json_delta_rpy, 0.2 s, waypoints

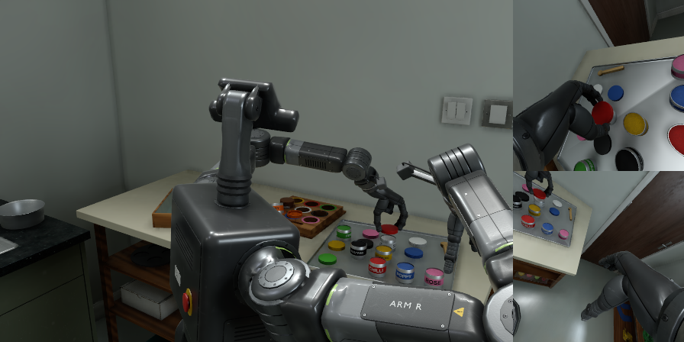R 416 -187 231, 0 0 -100, 94 34 0, 96, tips 15 -12 123, 21 106 124, 4 106 125, -13 107 122, -28 104 102. L 576 246 88, 0 0 -100, -100 8 0, 46, tips 15 -17 124, 24 -77 126, 6 -78 125, -10 -42 56, -22 -42 51. Base. Camera -221 -781 646, 34 89 -29, 93 -36 -1

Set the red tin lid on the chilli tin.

{"right": {"position": {"x": 0.1, "y": 0.0, "z": -0.1}}, "left": {"position": {"x": -44.7, "y": -42.1, "z": -0.2}, "rotation": {"roll": -0.1, "pitch": 0.3, "yaw": -0.1}, "grip": 0.32, "thumb": {"thumb_x": 1.2, "thumb_y": -11.9, "thumb_z": -2.1}, "index": {"index_x": -1.3, "index_y": 5.2, "index_z": -1.1}, "middle": {"middle_x": 0.0, "middle_y": 6.2, "middle_z": -1.2}, "ring": {"ring_x": -0.1, "ring_y": 0.5, "ring_z": 0.0}, "little": {"little_x": 0.6, "little_y": 0.7, "little_z": 0.5}}, "base": {"forward": -0.2, "left": 0.0, "turn_left": 0.0}}
